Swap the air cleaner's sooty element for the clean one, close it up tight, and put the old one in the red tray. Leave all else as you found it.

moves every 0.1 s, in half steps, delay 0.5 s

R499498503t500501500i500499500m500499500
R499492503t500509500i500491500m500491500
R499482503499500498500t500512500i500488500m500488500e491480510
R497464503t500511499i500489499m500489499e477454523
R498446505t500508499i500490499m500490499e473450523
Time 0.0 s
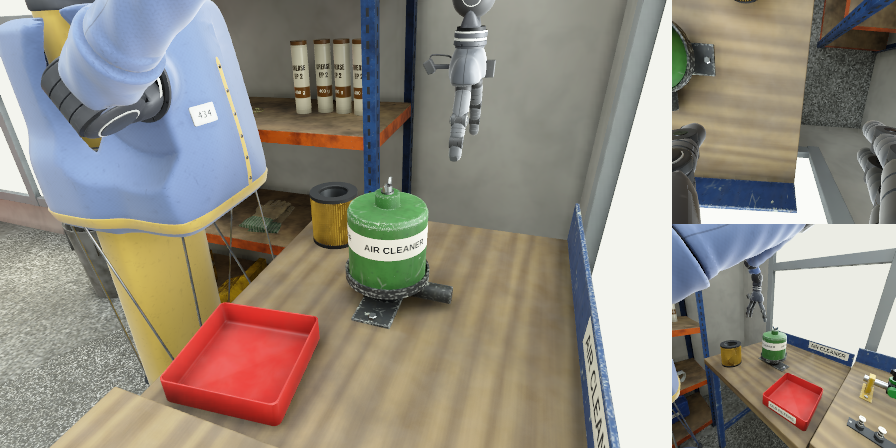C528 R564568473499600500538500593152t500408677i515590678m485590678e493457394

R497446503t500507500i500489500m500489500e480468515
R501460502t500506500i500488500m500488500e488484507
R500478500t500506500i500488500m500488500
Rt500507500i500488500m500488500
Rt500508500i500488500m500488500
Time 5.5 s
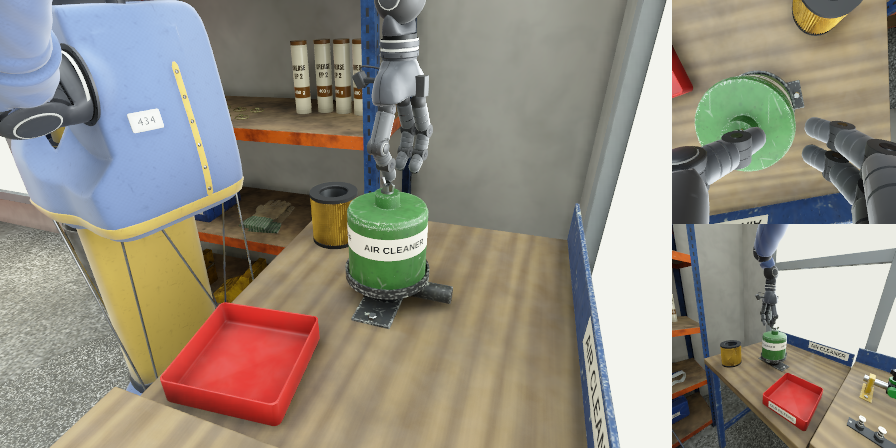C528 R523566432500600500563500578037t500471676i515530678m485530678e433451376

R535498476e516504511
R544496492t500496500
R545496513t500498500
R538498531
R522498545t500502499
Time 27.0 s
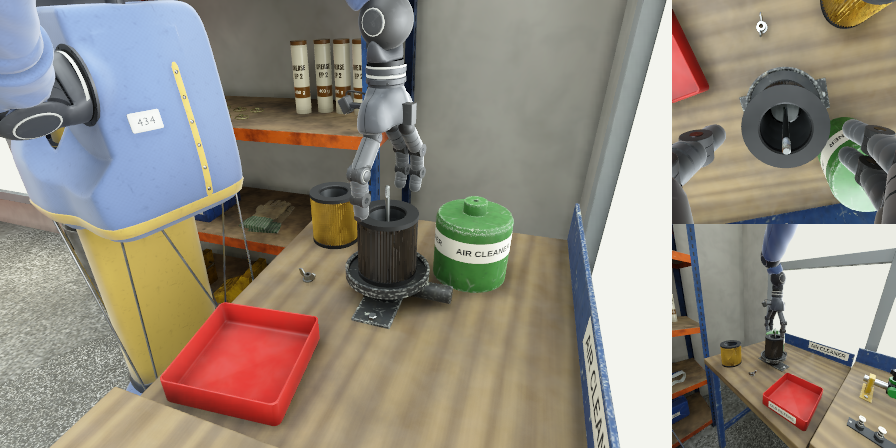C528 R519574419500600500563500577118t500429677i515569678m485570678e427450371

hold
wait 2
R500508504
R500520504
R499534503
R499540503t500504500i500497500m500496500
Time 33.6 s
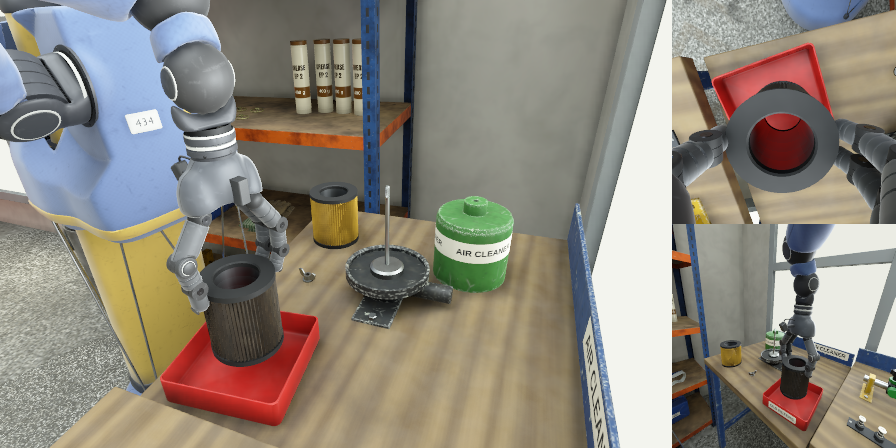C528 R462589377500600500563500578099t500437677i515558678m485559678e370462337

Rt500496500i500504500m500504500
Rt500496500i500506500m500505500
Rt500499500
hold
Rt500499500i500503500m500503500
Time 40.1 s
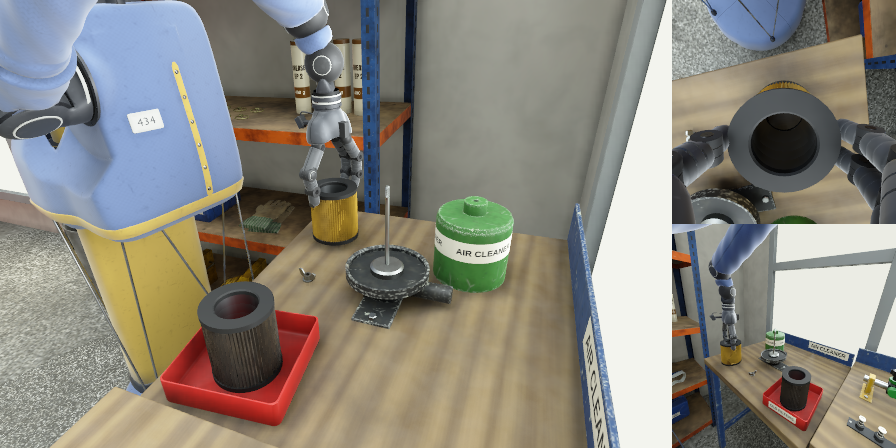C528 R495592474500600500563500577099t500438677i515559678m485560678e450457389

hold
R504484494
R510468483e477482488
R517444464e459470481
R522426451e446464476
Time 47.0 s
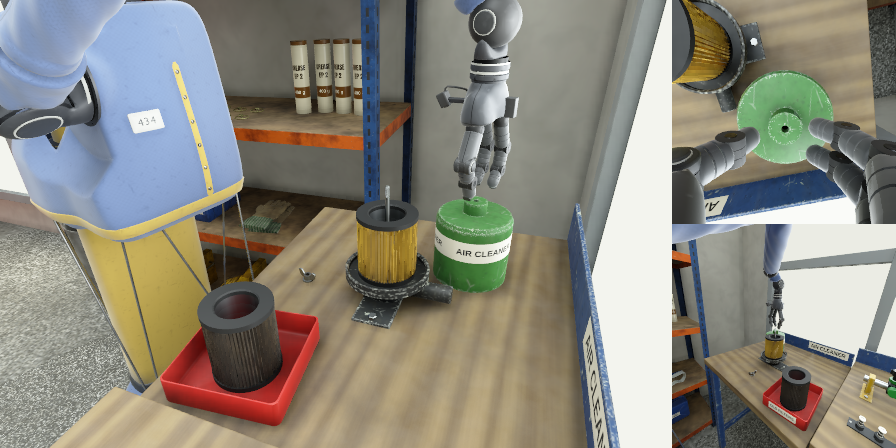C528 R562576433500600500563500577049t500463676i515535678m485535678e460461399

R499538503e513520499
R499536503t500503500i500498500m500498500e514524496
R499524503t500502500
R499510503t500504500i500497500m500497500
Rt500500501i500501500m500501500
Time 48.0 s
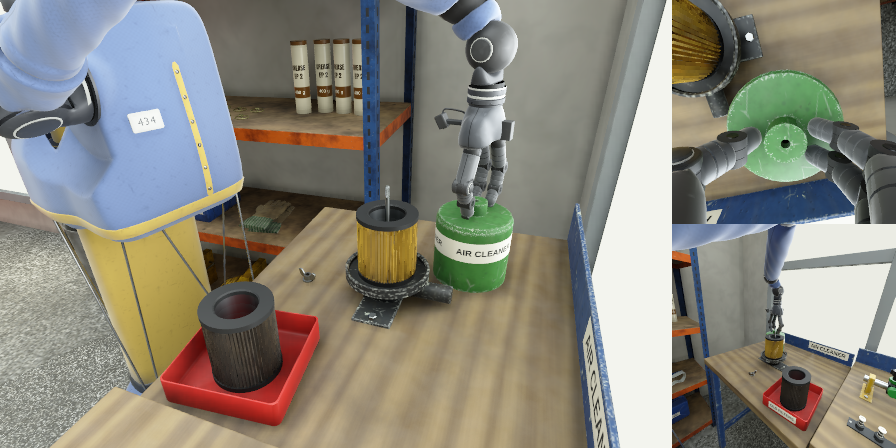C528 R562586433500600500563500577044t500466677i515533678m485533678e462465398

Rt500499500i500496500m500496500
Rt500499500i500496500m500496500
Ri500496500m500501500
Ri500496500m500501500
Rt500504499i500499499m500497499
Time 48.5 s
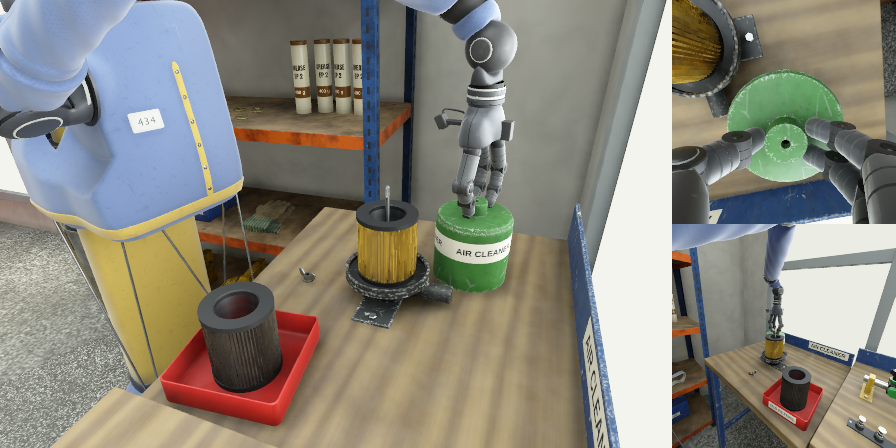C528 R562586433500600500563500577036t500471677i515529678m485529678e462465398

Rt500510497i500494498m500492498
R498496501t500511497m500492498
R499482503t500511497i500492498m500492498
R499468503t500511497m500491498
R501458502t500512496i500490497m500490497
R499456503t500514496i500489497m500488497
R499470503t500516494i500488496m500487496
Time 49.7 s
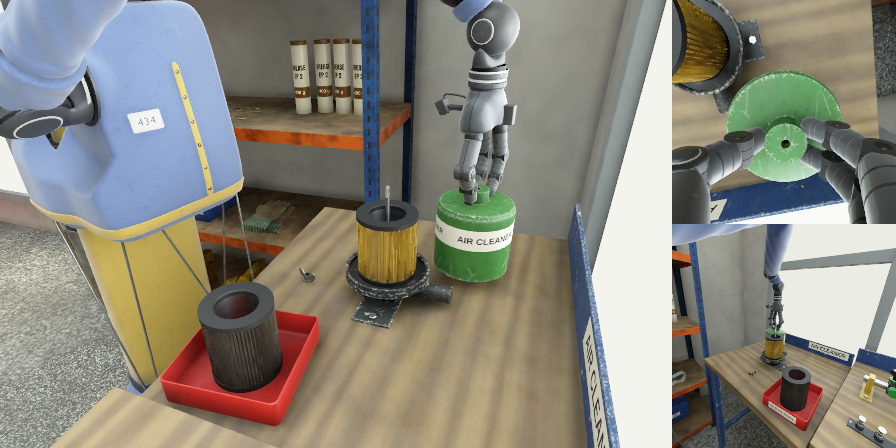C528 R562578433500600500563500577031t500472676i515525677m485526678e460462399

R499460503
R499428503499500498500e485468515
R496404502e477454521
R496386502501500497500e474448525
R492386501e472450525
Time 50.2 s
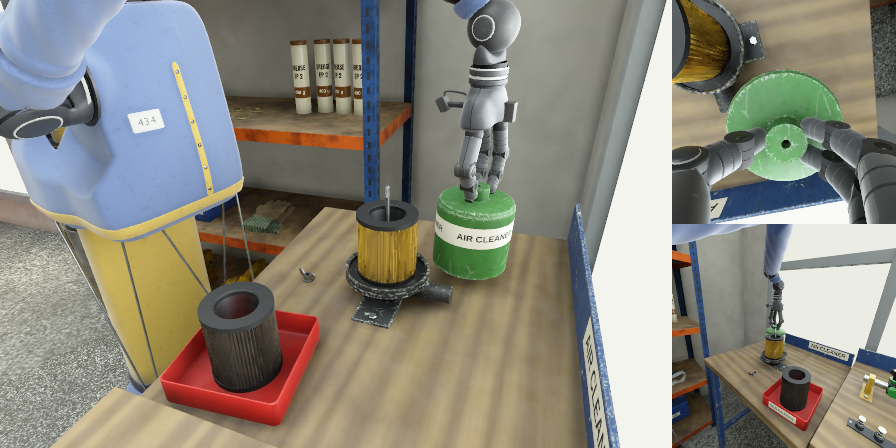C528 R562577433500600500563500577031t500473676i515525677m485526678e460461399

R481390495e464448518
R465394489500500500500e456446508
R446402482e444446492
R429414478e437452480
R419426474e429456468
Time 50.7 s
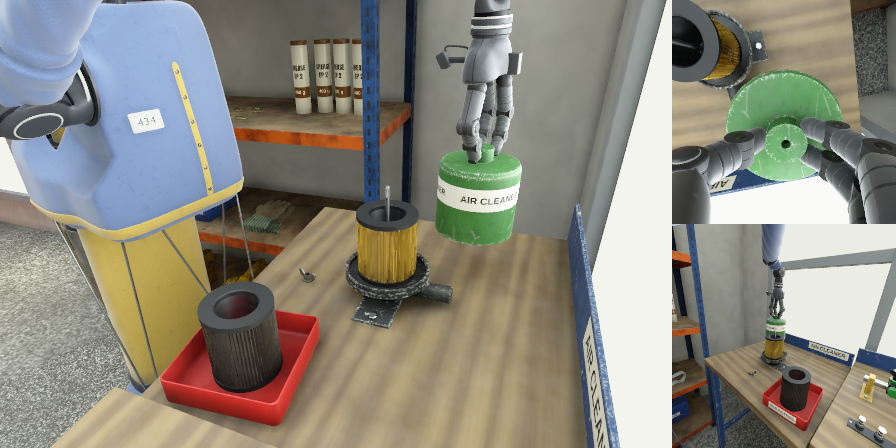C528 R561554433502600501563498577031t500473676i515525677m485526678e452449403

R410440474e424460461
R404458470e420468452
R400476472e421480443
R408510475e435498437
R423546479e453516433
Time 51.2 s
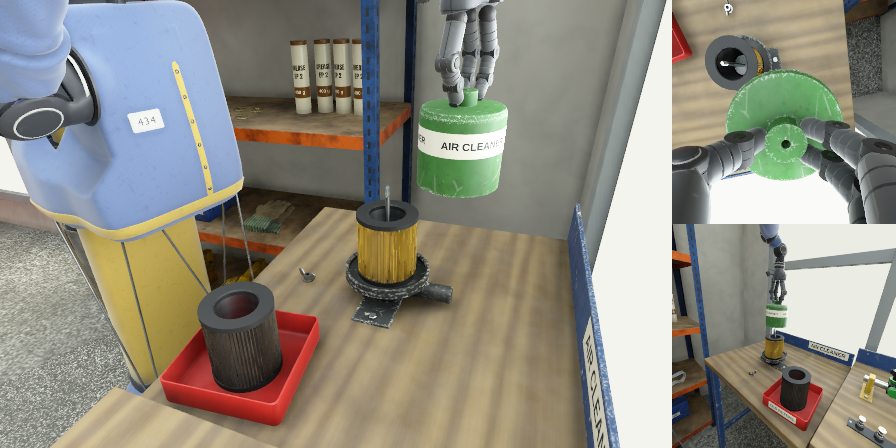C528 R547531428503600501563498578031t500473676i515525677m485526678e436435399

R448580486e484534437
R468598492e504546444
R487606499e521552454
R495606502e529554461
R498596505e531552467
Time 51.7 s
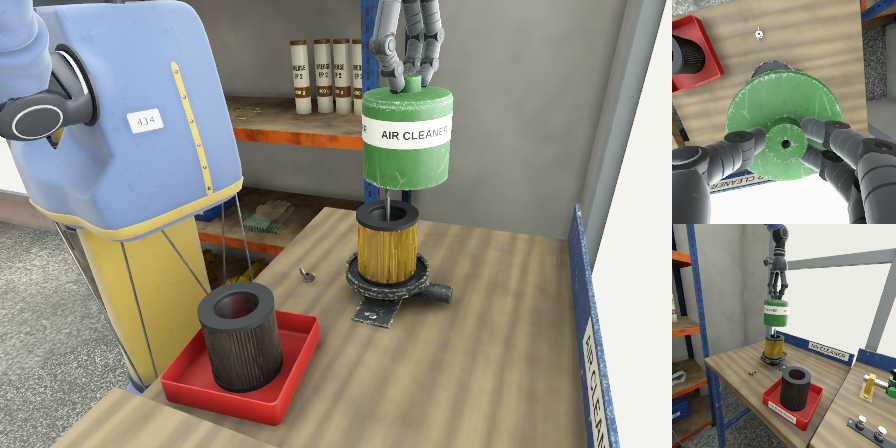C528 R523530421503600501563498578031t500473676i515525677m485526678e416431384

R497586503e529548472
R499562503e522536480
R499540503e515526485
R500524504e509518490
R500522504e509518490
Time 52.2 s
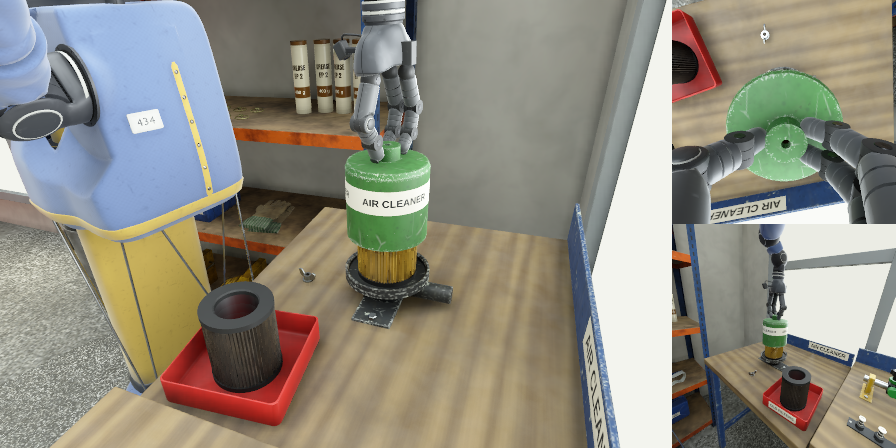C528 R519558419502600500563498577031t500473676i515525677m485526678e421443373

R497522503e509518492
R499516503e508514492
R499508503e504510494
Re503506497
hold
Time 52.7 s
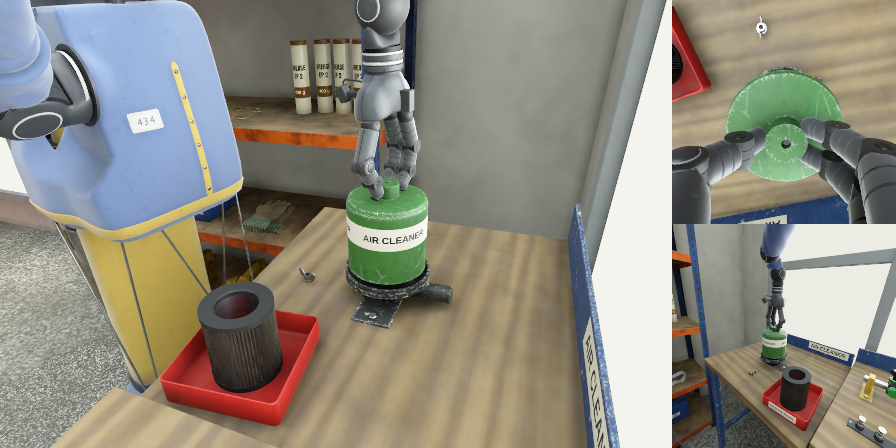C528 R519571419502600501563498577031t500473676i515525677m485526678e425450370

R497496503500500500500
R497498503t500512496i500490497m500489496
Rt500504499i500497499m500496499
Rt500499500i500501500m500501500
Rt500498500i500502500m500502500
Rt500497500i500503500m500503500
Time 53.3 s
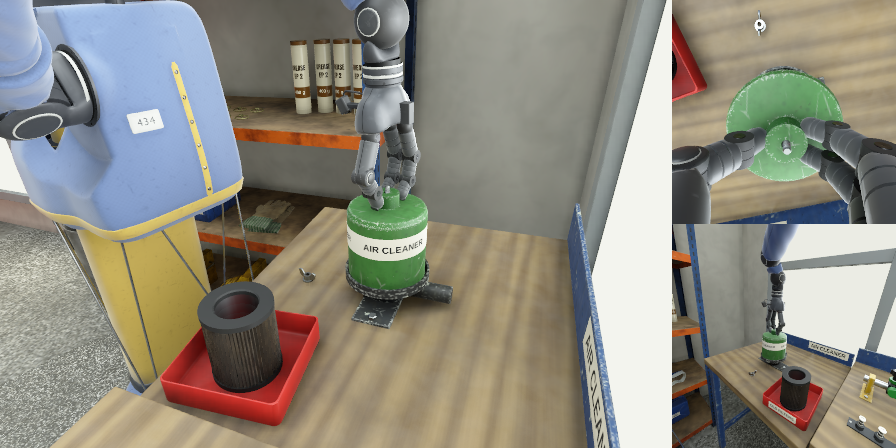C528 R519574419502600501563498577031t500473676i515525677m485526678e426451369

Rt500496500i500504500m500504500
Rt500494500i500506500m500506500
hold
Rm500503500
Ri500502500
R501496502
R502484504499500503500
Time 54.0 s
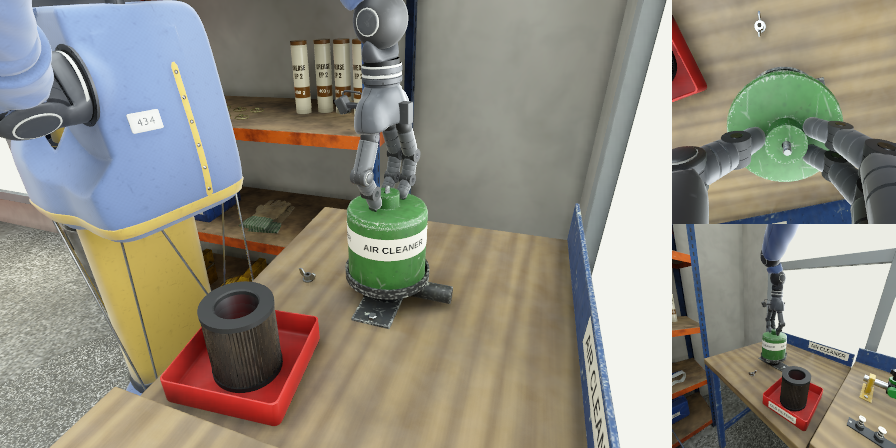C528 R519574419502600501563498577040t500468676i515530678m485531678e426451369

R500466504497500503500t500503500i500496500m500495500
R496440506t500511500i500489500m500488500e487468521
R486422508t500503500i500497500m500497500e470458517
R464432513t500501500i500498500m500498499e463466505
R443460520501500502500t500504500i500496500m500496499e459480492
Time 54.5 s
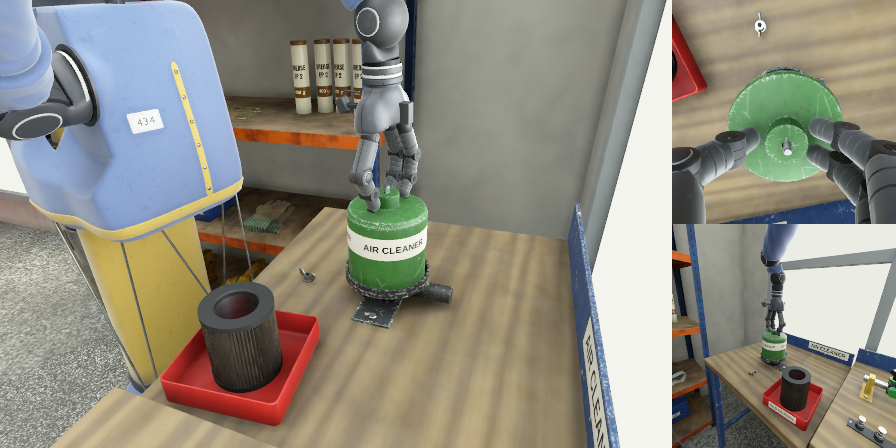C528 R519573419502600501563498577048t500464676i515534678m485535678e426451369

R425498524t500504500i500495500m500495500e461496476
R414524529t500504500e466508467
R413546531t500502500m500499500e475518463
R417558530t500509497i500493498m500494498e482526464
R426568526t500501500i500499500m500498500e494532466
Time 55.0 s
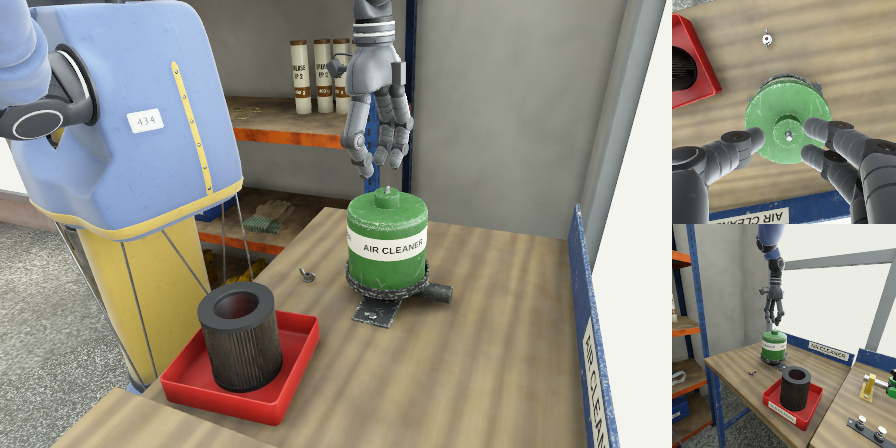C528 R512558422501600500563500577036t500470676i515528678m485528678e418442372

R434578524t500506499i500495499m500494499e505540467
R448586521t500499501i500500501m500501501e519546470
R459594516t500498501i500502501m500502501e529554472
R473598512e540558476
R482600510e546564480
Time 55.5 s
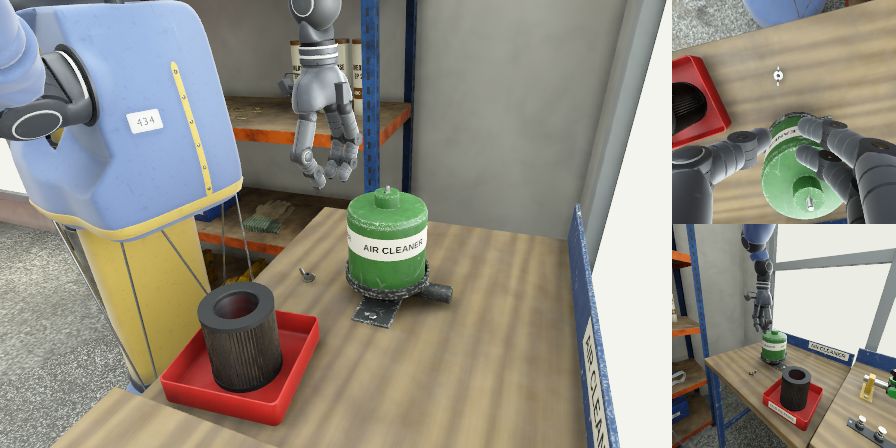C528 R491571428501600500563500578020t500479675i515521677m485521677e412446364

R492598506e547566482
R495594504e544566485
R499570503e532550488
R499544503
R499518503
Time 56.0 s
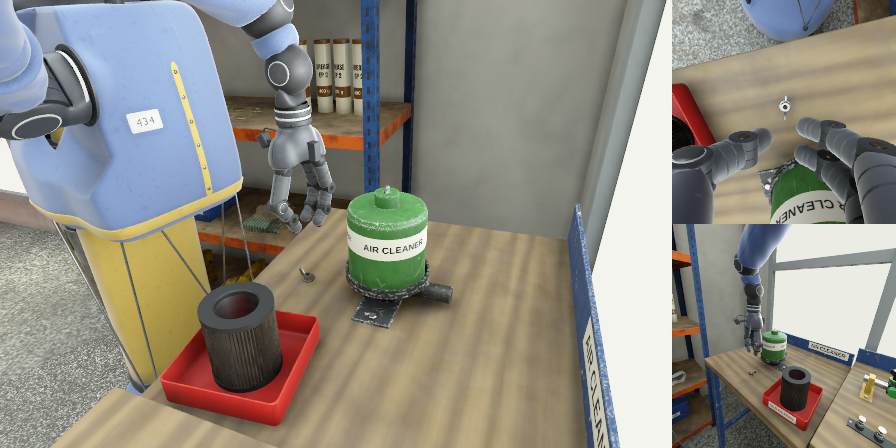C528 R481596431500600500563500577024t500476676i515522678m485522678e421459358

hold
hold
R501506502
R499518503
R499528503
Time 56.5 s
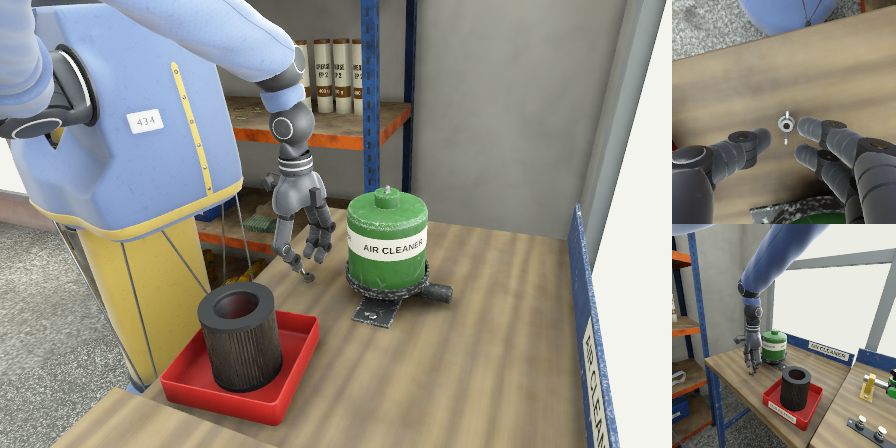C528 R481612432500600500563500577024t500476676i515523678m485523678e429470356

R499530503
R500526504
R498520505
R497512503
hold
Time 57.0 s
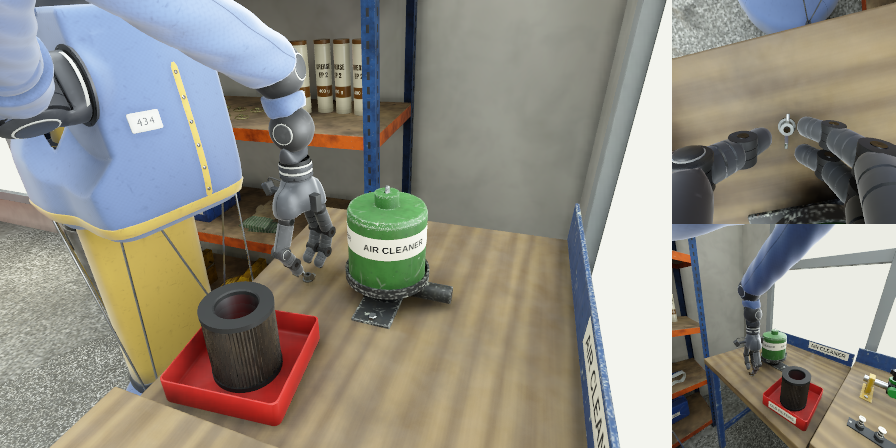C528 R481616432500600500563500578024t500476676i515523678m485523678e430473356

hold
R501500502t500503500i500496500m500496500
Rt500504500i500495500m500495500
Rm500495500
Rt500504500i500495500m500495500
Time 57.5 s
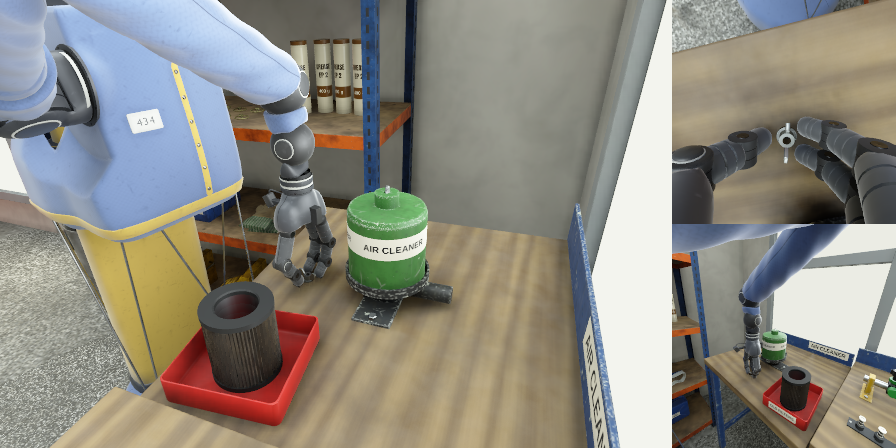C528 R481620432500600500563500578024t500476676i515523678m485523678e433477355

Rt500504500i500495500m500495500
Rt500504500i500495500m500495500
Rt500504500i500495500m500495500
Rt500504500i500495500m500495500
Rt500499500i500495500m500495500
Rt500502499i500499499m500498499
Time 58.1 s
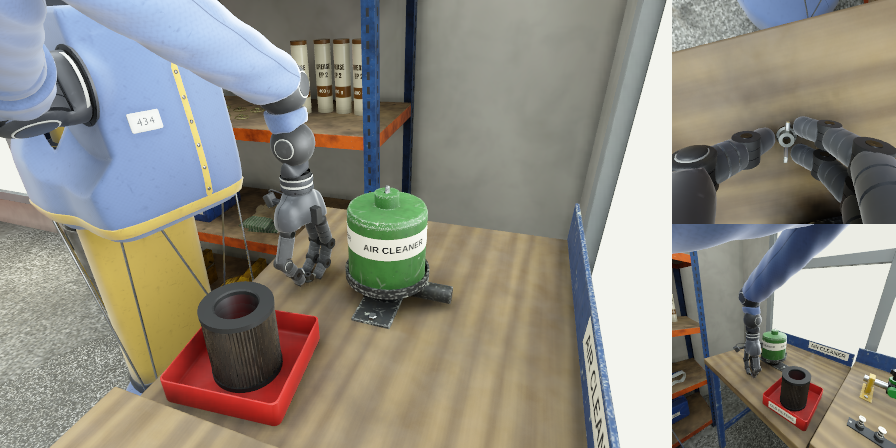C528 R481620432500600500563500578014t500480676i515517678m485517678e433477355

Rt500505498i500497498m500497498
Rt500509497i500496498m500496498
R499498503
R499486503m500495498e491488500
R501472502i500495498e485478500
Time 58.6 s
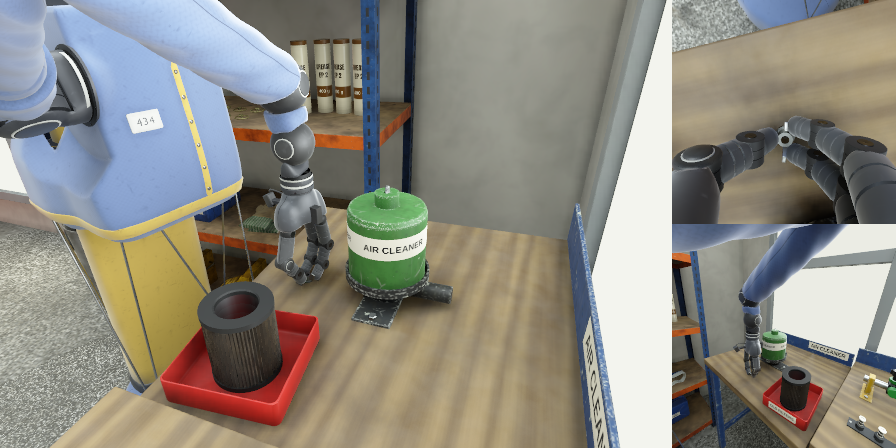C528 R481620432500600500563500578008t500482677i515512678m485512679e433476356

R501462502e480474498
R499462503m500494498
R499476503
hold
hold
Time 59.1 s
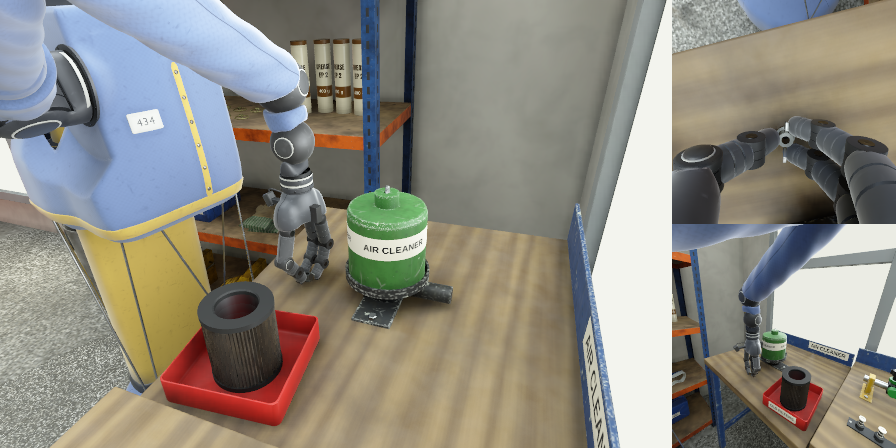C528 R481618432500600500563500578006t500484676i515513678m485512678e431474356

hold
hold
R499482503
R499462503
R501434502
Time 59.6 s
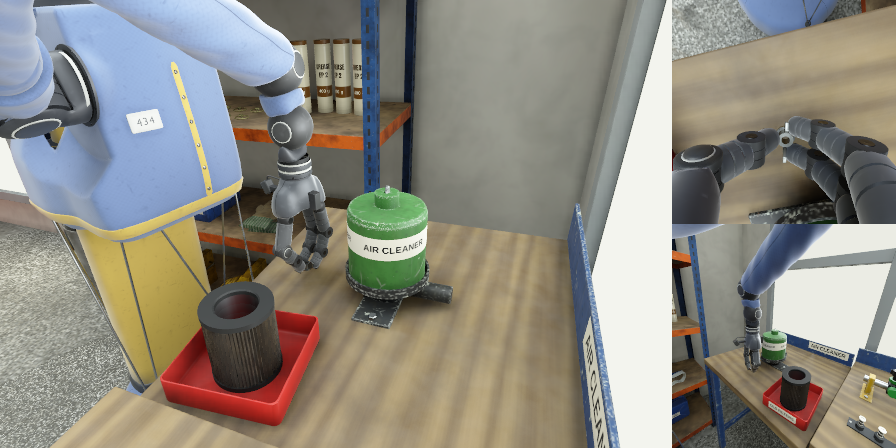C528 R481613432500600500563500578006t500484676i515512678m485512678e429471356

R503412501e458446508
R509396500e451436513
R515394500e448436512
R524398496e455448513
R537400490e463452516
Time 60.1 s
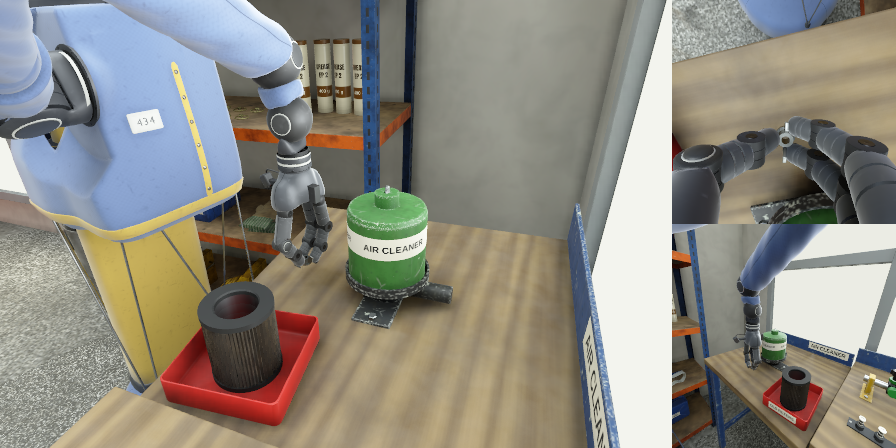C528 R481607432500600500563500578006t500484676i515512678m485512678e426466357

R549406487e476460519
R558410483e486464523
R568422481e501470528
R578428479e512474532
R584442477e523482533
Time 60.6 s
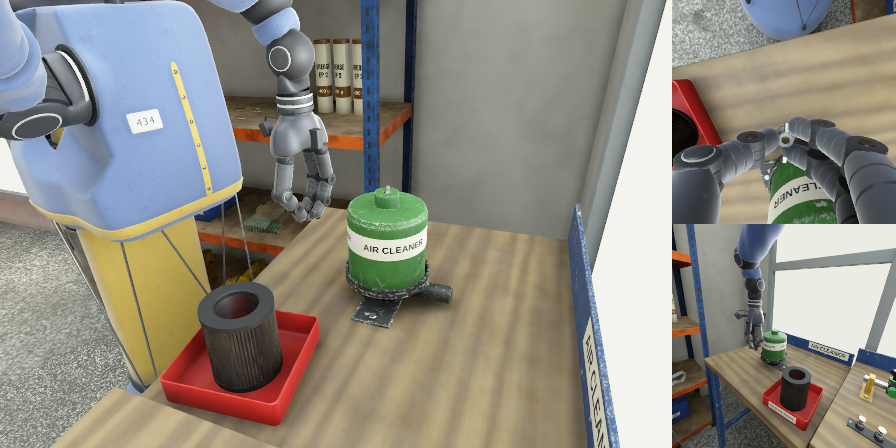C528 R486580430500600500563500578006t500484676i515512678m485512678e414450361

R586450473e530488535
R579470476e537498530
R566490482e538506523
R544518490
R524538494
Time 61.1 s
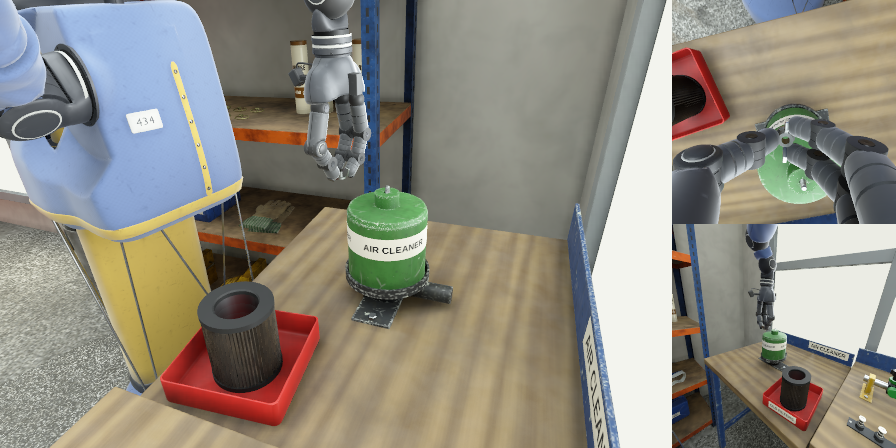C528 R504560424500600501563500578006t500484676i515512678m485512678e414442369

R507538501
R500524504
R500516504
R500514504
R499514503
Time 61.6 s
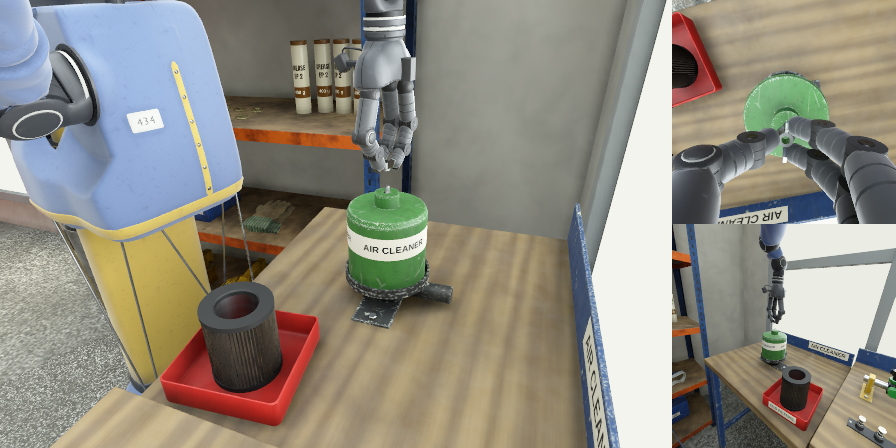C528 R519561419499600501563500577006t500484676i515512678m485512678e423444373

R499512503
R499508503
hold
hold
Rt500503499i500497499m500497499
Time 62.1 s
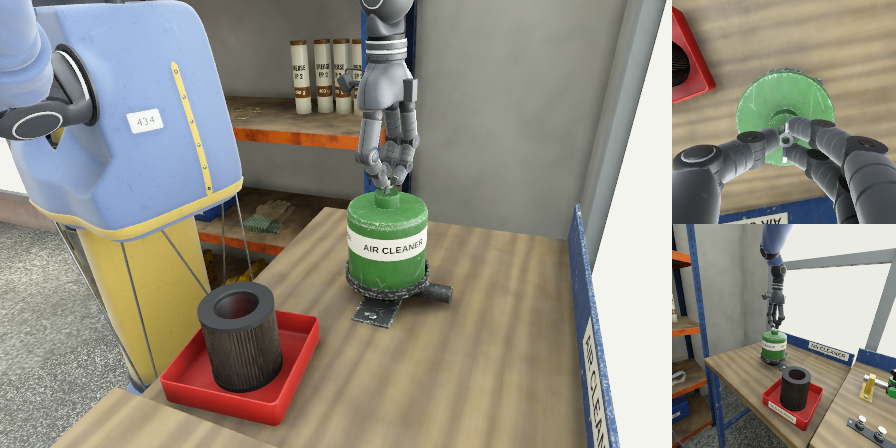C528 R519566419500600500563500578006t500484676i515512678m485512678e425447372

Rt500499500i500499500m500499500
Rt500498500i500501500m500502500
Rt500497500i500503500m500503500
Rt500496500i500504500m500504500
Rt500496500i500507500m500507500
Ri500505500
Rm500504500
hold
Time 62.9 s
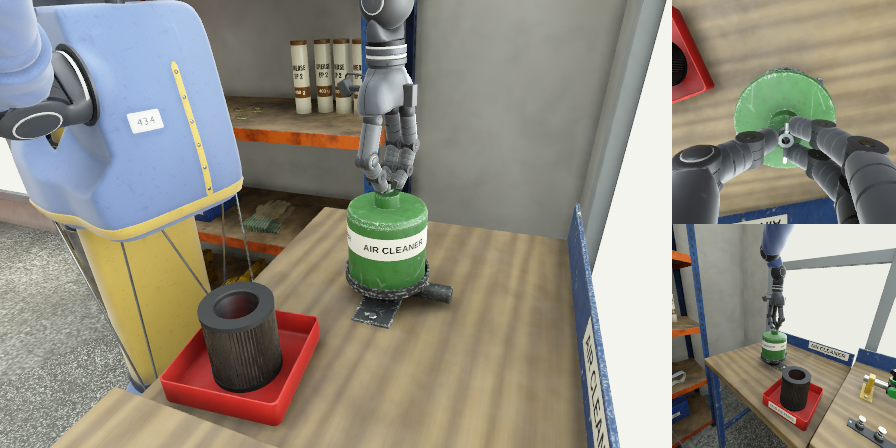C528 R519567419500600500563500577010t500482676i515514678m485514678e425448371

hold
R507488510t500491500i500509500m500508499
R518470525t500490500i500510500m500510499e511486526
R529466542i500509500e524484540
R539478555m500504500
R539500549
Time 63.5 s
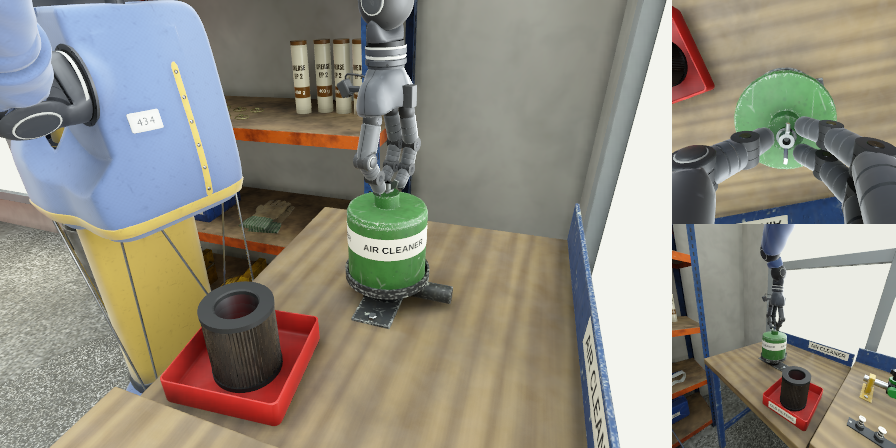C528 R519567419500600500563500577020t500478676i515520678m485521679e425448371

R530520528
R519522503
R513514485
R508502473
R498496466
